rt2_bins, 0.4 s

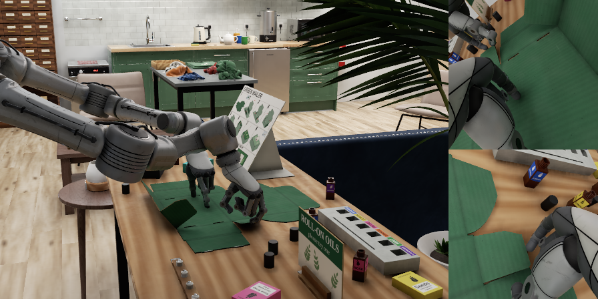R 725 -164 34, -19 16 -97, 70 -67 -25, 31, tips 15 20 122, 15 87 125, 6 47 80, -11 44 71. L 662 46 17, 2 0 -100, -20 98 -1, 60, tips 10 2 133, 13 -99 135, 7 -47 71, -11 -46 62. Base. Camera 330 -1430 571, 26 93 -26, 96 -27 -1

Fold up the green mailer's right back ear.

0 127 140 148 128 127 127 201 128 128 128 128 125 127 128 128 128 128 128 128 128 128 128 128 128 128 147 128 130 128 128 127 128 128 129 131 128 130 131 128 128 128
